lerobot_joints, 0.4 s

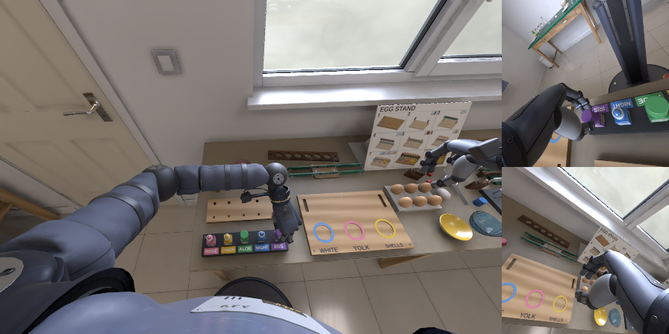R joints 81 93 -74 128 73 -65 39, 439 -381 1142, 0 0 -100, 100 0 0, 29, tips 15 25 124, 23 69 125, 6 69 125, -10 40 66, -22 39 59. L joints 54 13 -86 86 92 -75 -80, 340 -54 871, 0 0 -100, 84 55 0, 18, tips 16 -30 124, 24 -62 125, 6 -63 125, -10 -42 56, -22 -41 51. Torso joints 801. Base. Head 9 53. Camera 124 11 1504, 60 9 -79, 15 -99 0
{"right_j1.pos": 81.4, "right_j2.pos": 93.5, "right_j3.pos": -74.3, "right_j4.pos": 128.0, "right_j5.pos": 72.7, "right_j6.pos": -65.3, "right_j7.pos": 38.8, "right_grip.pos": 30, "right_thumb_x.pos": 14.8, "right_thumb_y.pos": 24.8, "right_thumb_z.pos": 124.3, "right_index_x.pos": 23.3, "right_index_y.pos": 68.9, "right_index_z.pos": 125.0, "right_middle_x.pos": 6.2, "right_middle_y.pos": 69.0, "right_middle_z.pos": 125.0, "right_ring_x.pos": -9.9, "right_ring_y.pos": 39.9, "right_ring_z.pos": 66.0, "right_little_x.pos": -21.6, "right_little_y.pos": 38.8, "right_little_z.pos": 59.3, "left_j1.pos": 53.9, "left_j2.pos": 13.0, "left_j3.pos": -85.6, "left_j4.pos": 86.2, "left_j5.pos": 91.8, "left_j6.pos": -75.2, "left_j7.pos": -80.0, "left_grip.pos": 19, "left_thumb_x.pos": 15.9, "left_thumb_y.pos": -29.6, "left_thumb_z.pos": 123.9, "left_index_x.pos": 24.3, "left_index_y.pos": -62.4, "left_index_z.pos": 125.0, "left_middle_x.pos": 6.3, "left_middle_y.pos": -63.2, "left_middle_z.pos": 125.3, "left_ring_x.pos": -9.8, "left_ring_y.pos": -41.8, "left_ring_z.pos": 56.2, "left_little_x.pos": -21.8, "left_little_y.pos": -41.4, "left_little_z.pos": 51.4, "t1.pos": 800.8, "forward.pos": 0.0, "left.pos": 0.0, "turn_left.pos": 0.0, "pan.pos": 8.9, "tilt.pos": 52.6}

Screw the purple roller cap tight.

{"right_j1.pos": 81.4, "right_j2.pos": 93.5, "right_j3.pos": -74.3, "right_j4.pos": 128.0, "right_j5.pos": 72.8, "right_j6.pos": -65.3, "right_j7.pos": 38.8, "right_grip.pos": 30, "right_thumb_x.pos": 14.6, "right_thumb_y.pos": 24.8, "right_thumb_z.pos": 124.3, "right_index_x.pos": 23.4, "right_index_y.pos": 68.7, "right_index_z.pos": 124.9, "right_middle_x.pos": 6.2, "right_middle_y.pos": 69.1, "right_middle_z.pos": 124.9, "right_ring_x.pos": -9.9, "right_ring_y.pos": 40.0, "right_ring_z.pos": 65.6, "right_little_x.pos": -21.5, "right_little_y.pos": 38.8, "right_little_z.pos": 59.3, "left_j1.pos": 60.0, "left_j2.pos": -3.4, "left_j3.pos": -94.4, "left_j4.pos": 71.3, "left_j5.pos": 92.5, "left_j6.pos": -99.7, "left_j7.pos": -123.1, "left_grip.pos": 3, "left_thumb_x.pos": 16.8, "left_thumb_y.pos": -58.6, "left_thumb_z.pos": 113.0, "left_index_x.pos": 21.8, "left_index_y.pos": -47.8, "left_index_z.pos": 119.9, "left_middle_x.pos": 5.9, "left_middle_y.pos": -48.5, "left_middle_z.pos": 118.1, "left_ring_x.pos": -10.6, "left_ring_y.pos": -43.3, "left_ring_z.pos": 55.6, "left_little_x.pos": -21.7, "left_little_y.pos": -42.0, "left_little_z.pos": 50.7, "t1.pos": 800.8, "forward.pos": 0.0, "left.pos": 0.0, "turn_left.pos": 0.0, "pan.pos": 8.9, "tilt.pos": 52.6}
